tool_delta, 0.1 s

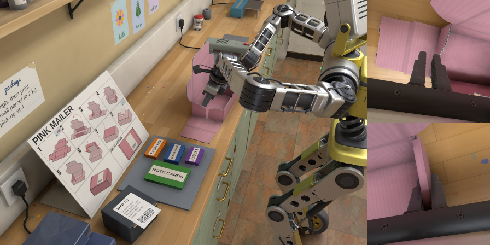R 165 834 1368, -52 82 22, 39 0 92, 9. L 85 753 1136, -29 94 19, 40 -6 92, 11. Base. Camera 862, 0 60 80, 100 0 0

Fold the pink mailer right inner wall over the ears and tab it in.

R500500500500500500498 L503458489491478499497
